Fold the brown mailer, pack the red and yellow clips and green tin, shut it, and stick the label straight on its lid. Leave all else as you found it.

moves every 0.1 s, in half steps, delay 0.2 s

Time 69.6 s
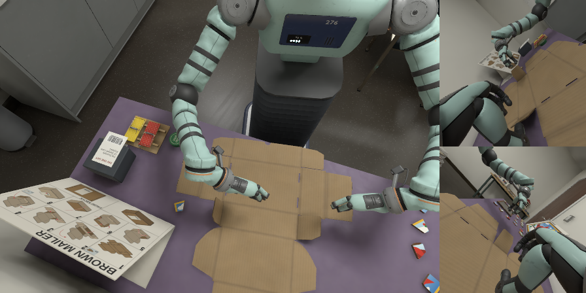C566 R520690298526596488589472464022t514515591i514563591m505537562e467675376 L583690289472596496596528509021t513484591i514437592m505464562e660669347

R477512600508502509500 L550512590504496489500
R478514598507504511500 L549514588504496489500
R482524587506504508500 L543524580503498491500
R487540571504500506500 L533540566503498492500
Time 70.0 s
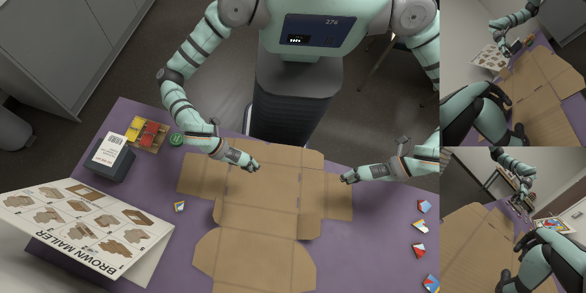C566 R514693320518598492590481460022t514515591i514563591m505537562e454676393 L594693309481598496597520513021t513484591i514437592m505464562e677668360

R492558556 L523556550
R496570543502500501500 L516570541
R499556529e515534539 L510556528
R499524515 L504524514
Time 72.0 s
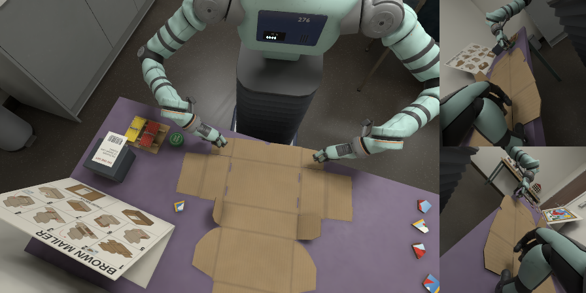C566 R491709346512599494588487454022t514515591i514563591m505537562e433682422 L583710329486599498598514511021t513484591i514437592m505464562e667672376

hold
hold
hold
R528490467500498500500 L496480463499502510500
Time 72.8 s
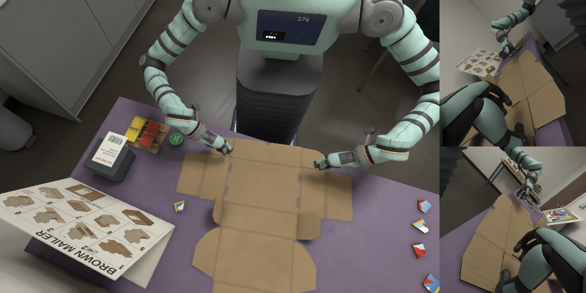C566 R498708335513599495589486457022t514515591i514563591m505537562e438683408 L578704316475597499596525508021t513484591i514437592m505464562e662673369

R558478427497494501500e554498413 L485460417497506522500
R556480426498496499500 L482470416499504516500
R552482425498496499500 L477480410499502510500
R539488420 L475492410
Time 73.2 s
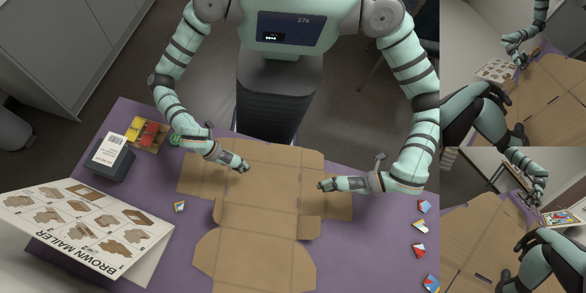C566 R510705320513599495591487460022t514515591i514563591m505537562e446682393 L575696299461592500592539503021t513484591i514437592m505464562e654674360

R524494415498498499500 L474504413497498501500
R508500412 L477516431
R496506412 L482530452
R490514421 L490544478
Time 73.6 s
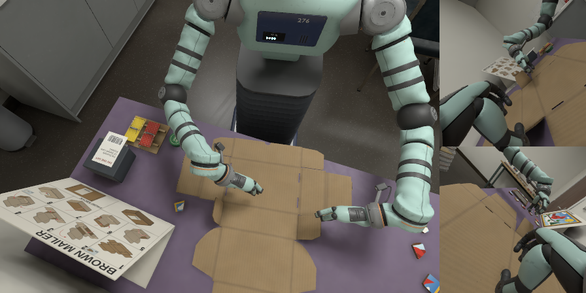C566 R517704301513599496592486462022t514515591i514563591m505537562e458677376 L569696279456590500590544502021t513484591i514437592m505464563e636670346

R490522434 L495550496
R495536465 L499532504
R499544491
R497536501
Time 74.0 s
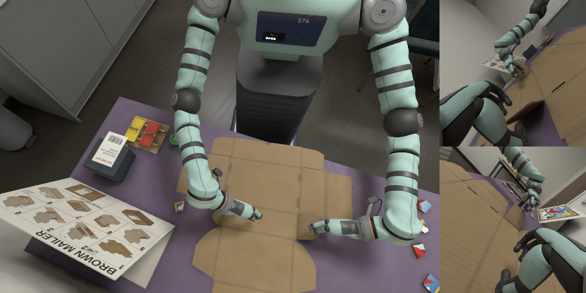C566 R516709284514599496592486463022t514515591i514563591m505537562e471669365 L567706274457590499590543503021t513484591i514437592m505464563e626669342

R497524503
R499510504
hold
hold
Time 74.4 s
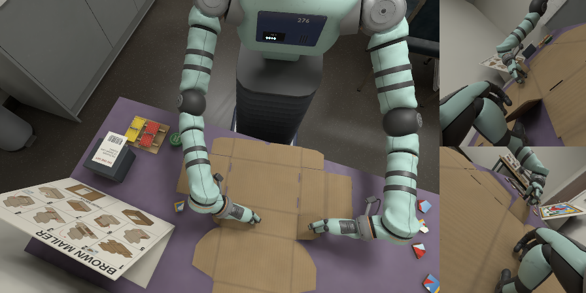C566 R515715284513599495591486462022t514516590i514563591m505537562e475670364 L567706274457590499590543503021t513484591i514437592m505464562e626670343

L472494503501500498500
L445490507
L440476510
L444466511
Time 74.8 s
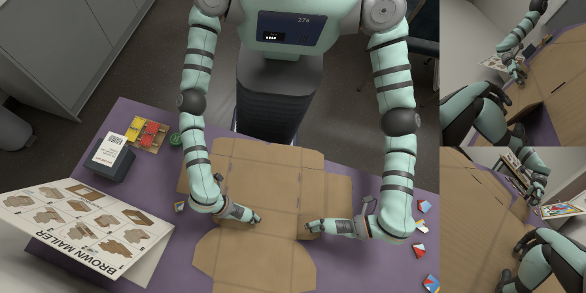C566 R515716284512599495592486462022t514516590i514563591m505537562e475670364 L563706275458591499591542503021t513484591i514437592m505464563e624670342

R501504504 L443470513t501500499
L439482513
L439500513
L443520513
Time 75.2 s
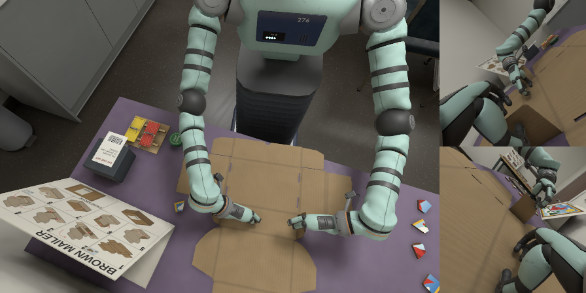C566 R515716284512599495592487462022t513516590i514563591m505537562e475670364 L550701277458591499591542503022t513485591i514437592m505464563e620670341

Rt500499502 L453536510
L461544508
L477538507
L491528503
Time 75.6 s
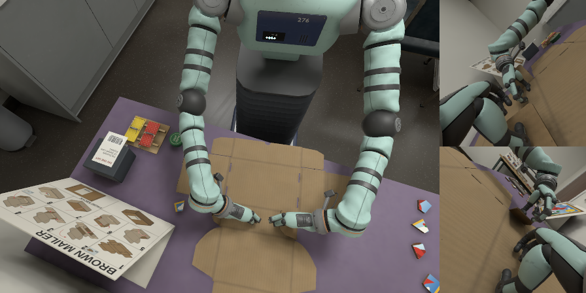C566 R515716284512599495592486462022t513516590i514563591m505537562e475670364 L538707279458591499591542503022t514484590i514437592m505464563e612671341

L497514503
L501500503
L511474499500500500500
R499498504 L525442496500500500500t500500501
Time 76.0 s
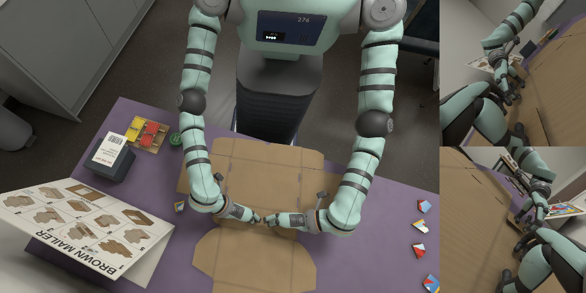C566 R515715284512599495592486462022t513516590i514563591m505537562e475670364 L536712280458591499591542503021t513484590i514437592m505464563e608673342

R497464514 L542422495499500496500
R496430530t500498502 L555418499501500492500e557464487
R487426557t500499500 L559424511501500490500
R480442580t500500499 L561436525500500487500
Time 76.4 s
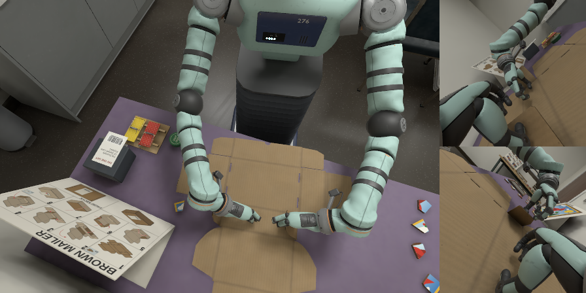C566 R515708286512599495592486462022t513515592i514563591m505537562e470671366 L545697278462592499592538503021t513484591i514437592m505464563e619668340

R474456590 L557466551500498487500
R471466594 L555496575502496488500
R465474592503502499500 L554508585504496489500
R458480589503504499500 L553510587504496489500
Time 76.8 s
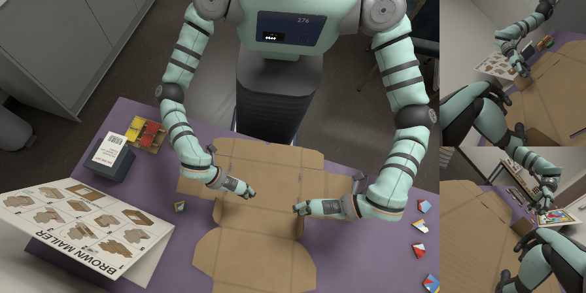C566 R510699302512599493591486462022t514515591i514563591m505537562e457675375 L556690286470595498595530505021t513484591i514437592m505464563e632666342

R451486589503504499500 L553512589504496489500
R447490590503506499500e446504579 L553512589504496489500
R448496588503506499500e451502583 L553512589502498488500
R451502583502506501500e458498583 L550516584502498488500
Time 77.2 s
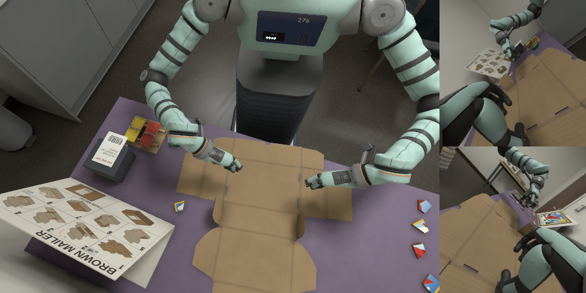C566 R499695324512599493589486458022t514515591i514563591m505537562e439677396 L570693308480598498597520509021t513484591i514437592m505464563e655666356

R464520570 L540532570503498491500
R477542558 L530550556
R489560547503500499500 L521564545503500499500
R496564537 L516566535
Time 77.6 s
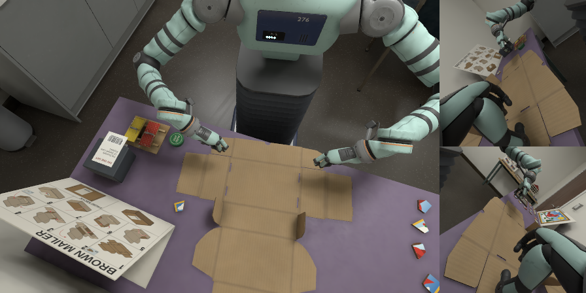C566 R491700340512599493588486455022t514515591i514563591m505537562e433678414 L579700324486599498598514511021t513484591i514437592m505464563e666665368

R501540522502500501500 L508542521
hold
R499500502
hold
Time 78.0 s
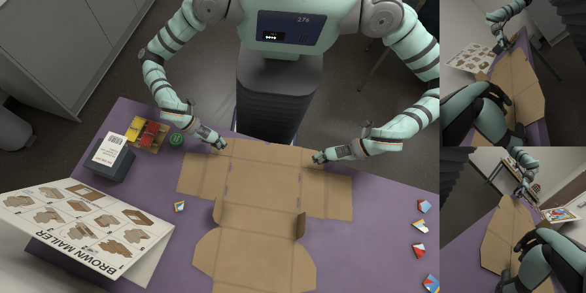C566 R491710345512599494588486455022t514515591i514563591m505537562e434682421 L581710328486599498598514511021t513484591i514437592m505464563e668669374

R499500502 L501500503
R497516503 L501516503
R497532503e516522509 L501532503
R499528502 L499528502
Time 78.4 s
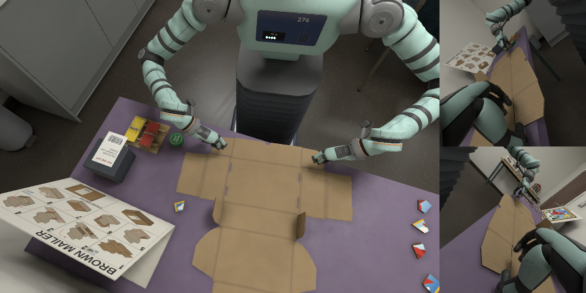C566 R490711345512599494588486455022t514515591i514563591m505537562e434682421 L581711328486599499598514511021t513484591i514437592m505464563e668669374

R504516501 L495516503
R515506499 L486506504
R522500497 L479500506
R518500497 L482500504
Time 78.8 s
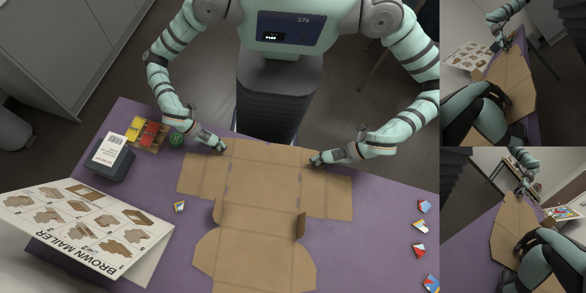C566 R492716345512599494588486455022t513515591i514563591m505537562e437686422 L580716329487599498598514511022t513484591i514437592m505464563e666673375

Rt500501500
R506502500t501503499 L493502502t501498499
R506500500 L493500502t502497499
R504490499496500492500t502504499 L493490502499498508500
R504476499492502485500t502505499 L495478503499498516500t502496499
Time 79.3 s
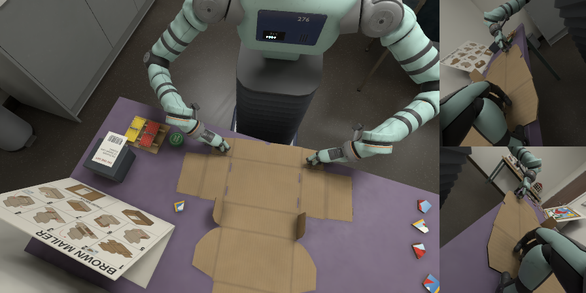C566 R493716345512599494588487455025t512513591i514563591m505537562e438687421 L578716329487599498599513511024t512487591i514437592m505464563e665674374

R508464501490502480500t502506498 L494464504497500522500t502495498
R511458504490500480500t503507497 L489456507496500524500t503494498
R518456502491500482500t503508497 L482456509498500518500t503493497
R526458498494500485500t504508497e510510495 L477460507499500515500t504492497
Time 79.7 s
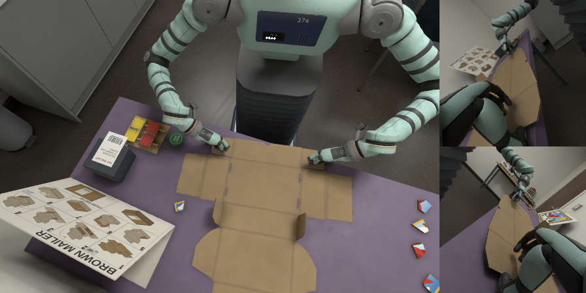C566 R494711344522597488586475456026t512512592i514563591m505537562e438687424 L578711329475597497596525511025t512488592i514437592m505464563e667674377

R533464496496500488500t505507498 L470464509499500515500
R528474497497500491500t505506499 L472474508501500511500t505494498
R491500503503500505500 L506498500502498494500
R454524510509502518500t505502501 L544524494503498480500t505498500
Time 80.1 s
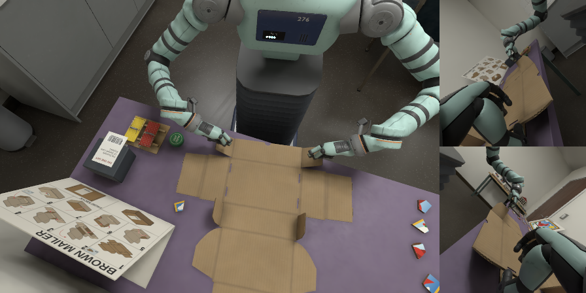C566 R498702344530594485584466457021t512517589i514563591m505537562e438687423 L574702330466594496594534510021t512484589i514437592m505464563e667673377

R454550510510502522500t500498501 L546550494502500475500t500502502
R474566508510500520500t498496502 L528566499503500478500t497504502
R490544505t497496501 L513544500501500485500
R496512501501500504500 L504512499499500496500
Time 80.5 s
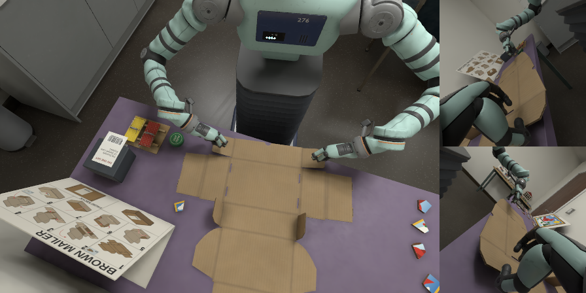C566 R491708345520597489586477455017t517520589i514563591m505537562e435685424 L580708329477597498597523511018t517480588i514437592m505464563e669670376

Rt498498500
L499496502
hold
hold
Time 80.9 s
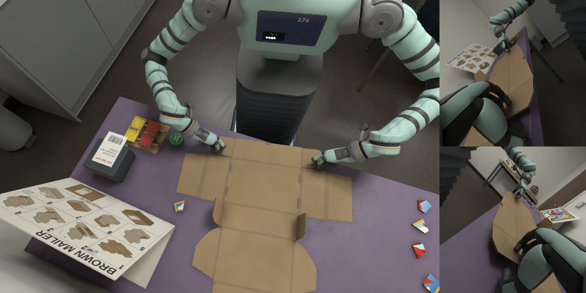C566 R490714345515598492588483455022t514516590i514563591m505537562e436685424 L582714328483598498598517511021t514484590i514437592m505464563e668671376

R509500499496500488500e520522511 L493500502498500512500
R516502497489500475500e533536521 L489502503497500527500
R520500498486500472500 L486500504496500530500
R522494499487502477500 L482494504496500526500
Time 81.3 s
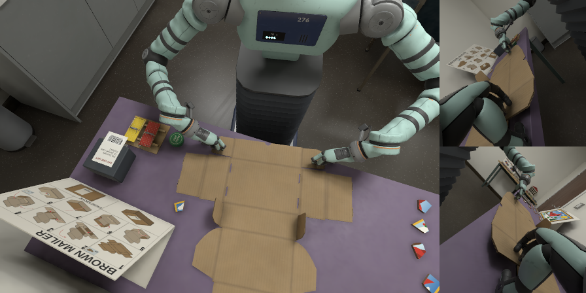C566 R491714344522597489586476455022t513515590i514563591m505537562e439689426 L580714328476597498596524511021t514484590i514437592m505464563e667675379

R526486498492502485500 L475486506497500516500
R528476497496498492500 L470476507499502508500
R532462500497490495500 L469462511500510506500
R535452503497484495500 L468452515498516506500
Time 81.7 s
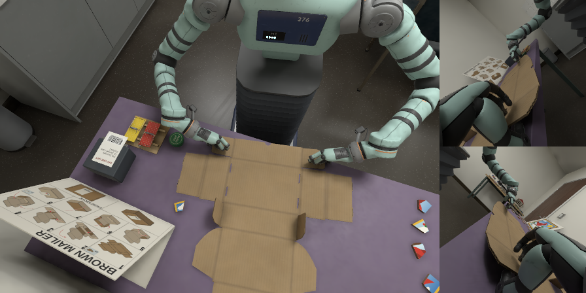C566 R497712343536592482581460457022t513515590i514563591m505537562e443693428 L575712329461592496591539510021t514484590i514437592m505464563e665679381

R540452499499488497500 L461452515499512502500
R548460495 L454460512t500500501e479502468
R556472491 L446472511
R560486490 L439484513499500502500
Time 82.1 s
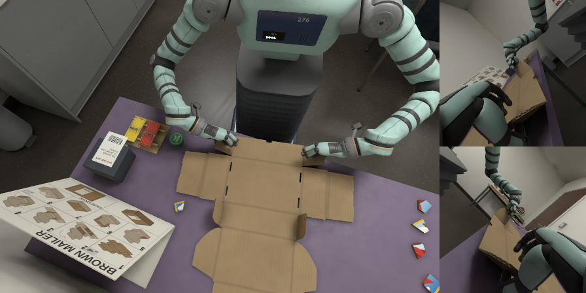C566 R504704343539591484583458465022t513515590i514563591m505537562e442691422 L568704331458591499591542503022t514484590i514437592m505464563e663678376

R562502491t502503500e537524470 L438500515
R564518492t504508498m500498497 L436518515t503492497m500502497
R553536492t504508498m500499498 L450538511t503493497m500501497
R537542496t502505498m500499499 L463544509t501496498m500500499
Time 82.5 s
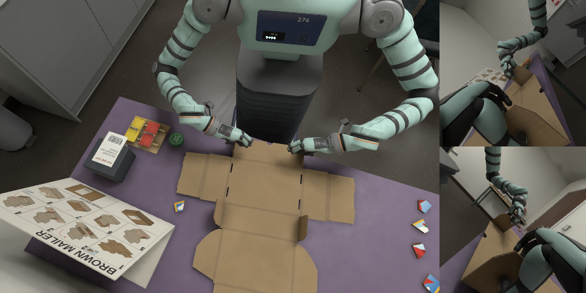C566 R518702340538591485584459465025t513512592i514563591m505538564e449695413 L554702334459591499591541502025t513487592i514437592m505463564e653683369

R522538499498500499500t502504499 L479538508t500499499
R510526501t501501500 L490526505t500501500
R504514501t500499500 L497514503
R499500502t498497501 L502498501t500502501
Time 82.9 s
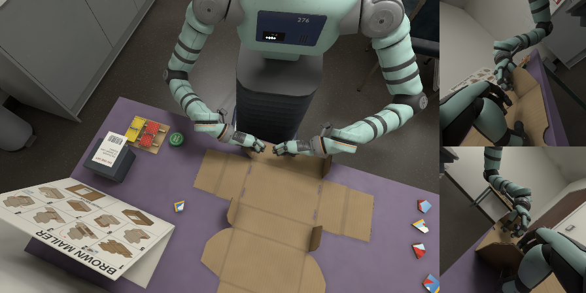C566 R526711339539591484584458465019t516519590i514563591m505537562e455699414 L547711335458591499591542502020t514483590i514437592m505463562e648688371

R490470505 L513468500
R477440507e472478489 L524440497
R462426506503500505500t499499500e458464482 L536426493499500496500
R450422504504500508500e446450473 L549422487501500490500
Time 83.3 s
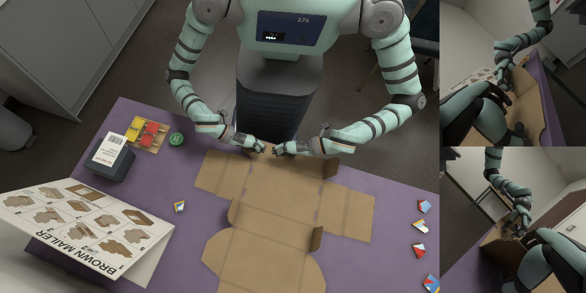C566 R524708339539591484584458465021t514516591i514563591m505536562e452697413 L548708335458591499591542503022t514484591i514437592m505463562e651685370

R441428501505500510500e441442474 L555428480502500488500
R434438495504500512500 L558438473500500487500
R426464482504502512500 L561464457500498487500
R420490469505504510500 L564490441502496488500
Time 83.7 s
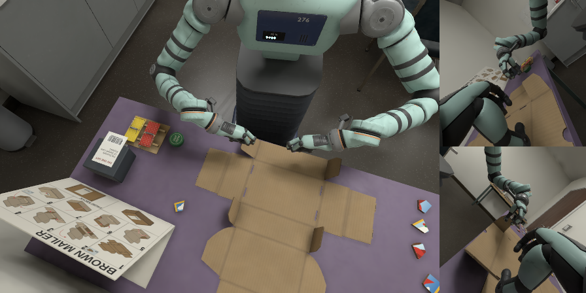C566 R514694340534593486586463464021t514516590i514563591m505536562e442688410 L558694332464593499593536503022t514485591i514437592m505463562e658674365

R416502461505506510500 L566504434502494488500
R415508459506506513500e485474489 L567508432500494487500
R415510459506506513500 L567508432500494487500
R415508459504506512500 L564508433500492487500
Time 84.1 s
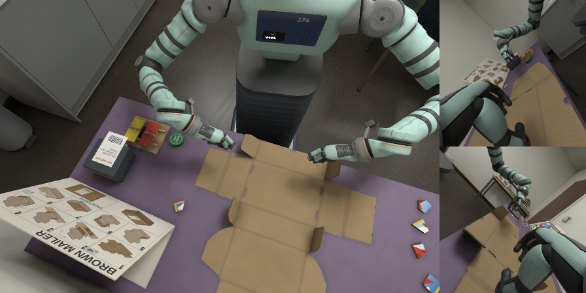C566 R496690334526596489587472460021t513516590i514563591m505536562e434678408 L572690319472596499596528506022t514485591i514437592m505463562e663664364

R416510461504508512500 L564510435501492485500
R421516465504508512500 L562516441501494485500
R436532477503504509500 L551532456499496491500
R453550489 L539552473499498496500
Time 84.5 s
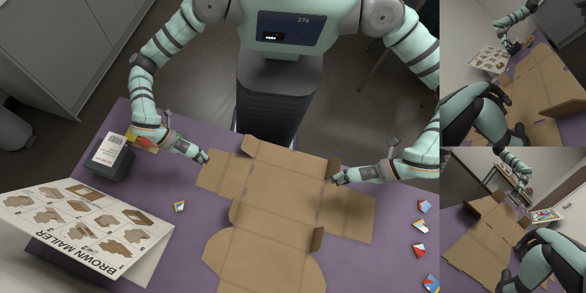C566 R474693323516598493587482454021t513516590i514563591m505536562e431671403 L589693302483599499598517512022t514485591i514437592m505463562e663660360

R468564500 L530566487
R477568505 L523566495
R488542504 L513540500
R497512503499502502500
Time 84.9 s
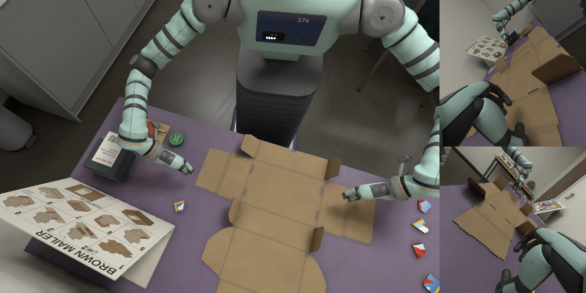C566 R464706321513599494587485453021t513516590i514563591m505536562e434675404 L598706296486599499598514513022t514485591i514437592m505463562e661666362

hold
hold
L499498502
hold
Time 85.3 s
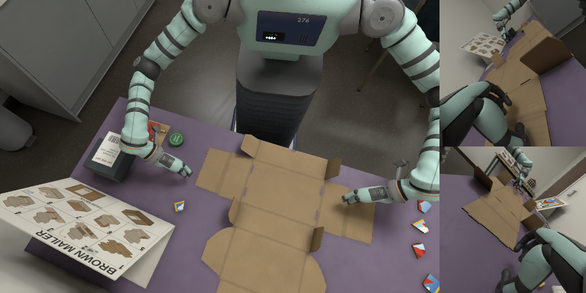C566 R463710321513599494587486452021t513516590i514563591m505536562e434676405 L599710296486599498598514513022t514485591i514437592m505463562e661666362

B500504497
B501515490
B501530481
B502542473
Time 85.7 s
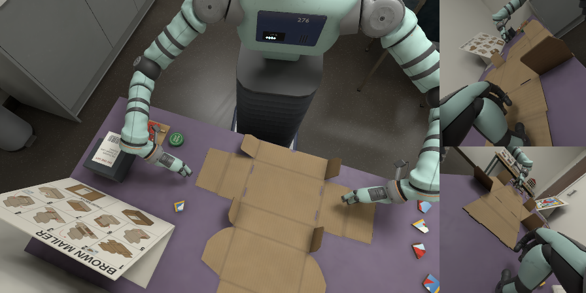C566 R463710322513599493586486452021t513516590i514563591m505536562e435676405 L598710296486599498598514512022t514485591i514437592m505463562e661666361

B503550467
B503553465
B502550468
B502541474
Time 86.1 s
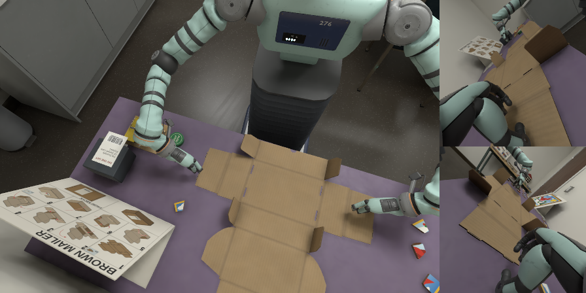C566 R473710325512599492582486444021t513516590i514563591m505536562e449676410 L606710287486599500599514503022t514485591i514437592m505463562e672667349

L494494504 B501528482
B500513491
hold
hold
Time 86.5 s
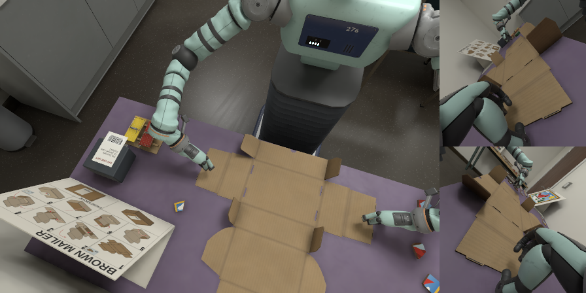C566 R481710327511599492578486439021t513516590i514563591m505536562e465676415 L611710280486599501599515496022t514485591i514437592m505463562e682666335

hold
hold
hold
hold
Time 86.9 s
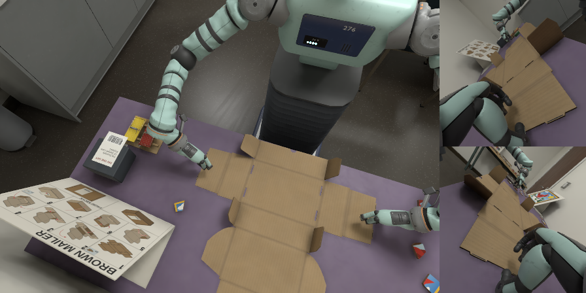C566 R480710328512599492578486439021t513516590i514563591m505536562e466676415 L609710280486599501599514496022t514485591i514437592m505463562e682666335

hold
hold
R534476505492496491500 L460490520500502500500
R571454509485492480500 L420484539500504500500
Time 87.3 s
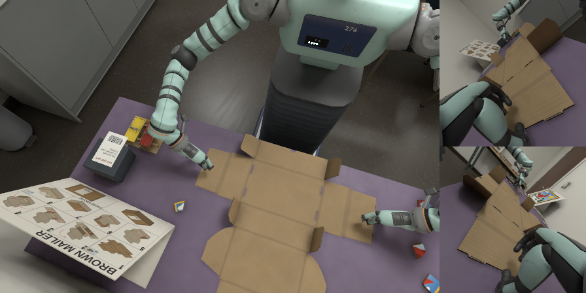C566 R480710328511599492578486439021t513516590i514563591m505536562e466676415 L610710280486599501599514496022t514485591i514437592m505463562e682666335

R580450512484490478500 L408480543500506500500
R580452514484488478500 L408480543500506500500
R578456520486490479500 L408480543500504500500
R575464529487492481500 L410480544499504502500
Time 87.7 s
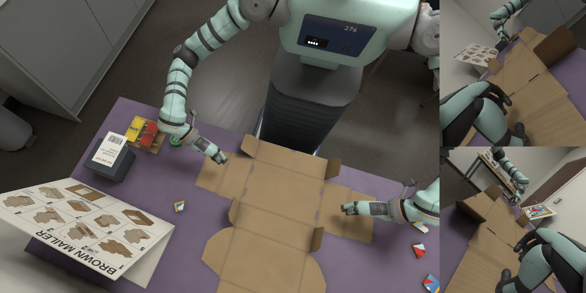C566 R495701329524595483578470445021t513516590i514563591m505536562e467679418 L593707288487599501599514493022t514485591i514437592m505463562e677668332

R568478548492494487500 L410480544499506502500
R562494561 L411480546500506500500
R547512556e517522544 L425484553500504500500
R533528540 L444492559499504502500
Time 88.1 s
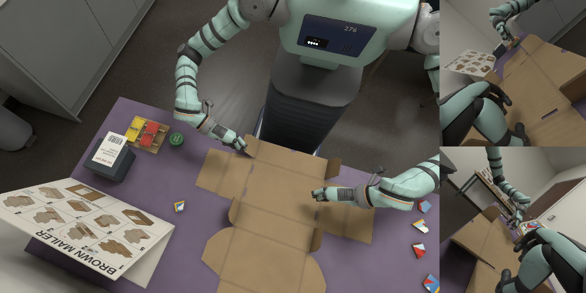C566 R511695337535591477577458452021t513516590i514563591m505536562e469683424 L572703297487599502598513489022t514485591i514437592m505463562e666669327

R518544521 L476502572
R508550507 L504508583
R506530502 L519514589
R502506501 L523524582
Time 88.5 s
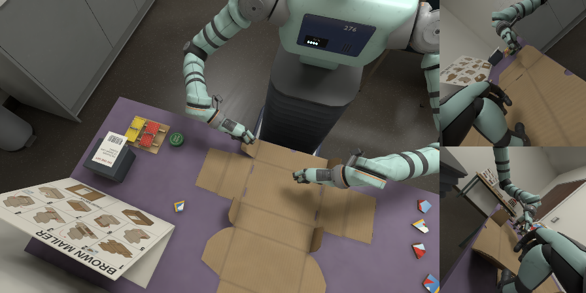C566 R517703344536590477577457452021t513516590i514563591m505536562e474688432 L563703312486599502598514487022t514485591i514437592m505463562e660671325

L516538554
L507550523e504536527
L502544507e497530520
R502498501 L502528501e498516512
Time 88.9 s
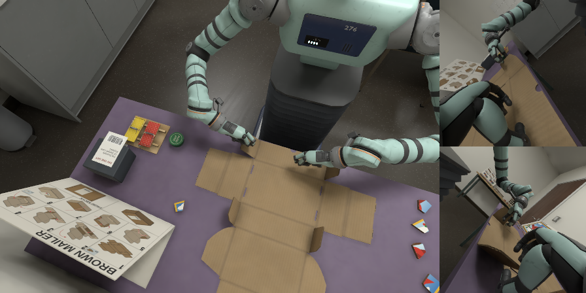C566 R517706344536591478577457452021t513516590i514563591m505536562e475690433 L566710326486599501598514487022t514485591i514437592m505463562e666676331

L502512501
hold
hold
hold
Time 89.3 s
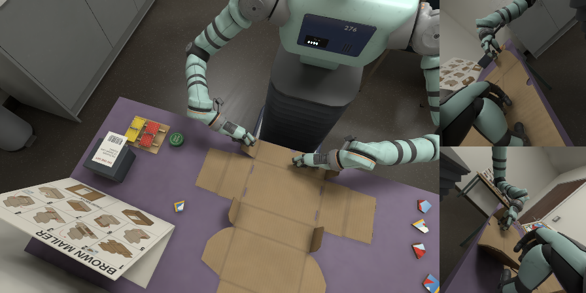C566 R517706344536591478577458452021t513516590i514563591m505536562e475690433 L566715326486599502598514487021t513484590i514437592m505463562e666680334

Lt500501501
hold
hold
R500496500 Lt500501502
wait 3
R527496494
R551490485
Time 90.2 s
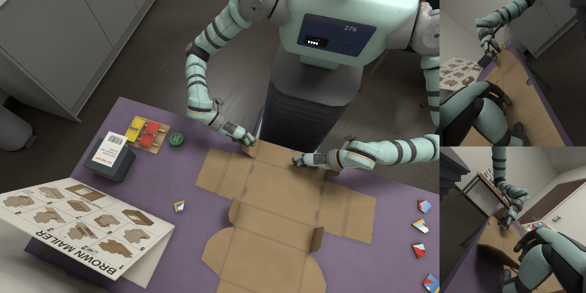C566 R517706344536591478577458452021t513516590i514563591m505536562e475690433 L566715326487599502598514487021t513484590i514437592m505463562e666680334

R556478483 Lt500501502
R554470484e510506463
R554476482e515510461
R557486481e520512460 Lt500502502
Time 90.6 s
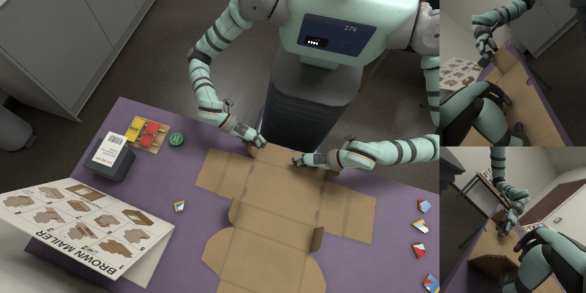C566 R527703340536591478577458452022t513516590i514563591m505536562e477691428 L566715326487599502598514487021t513484590i514437592m505463562e666680334

R557502481e528518467
R554520482e536522474
R545536485e539524485
R535544490e535524495 Lt500502501
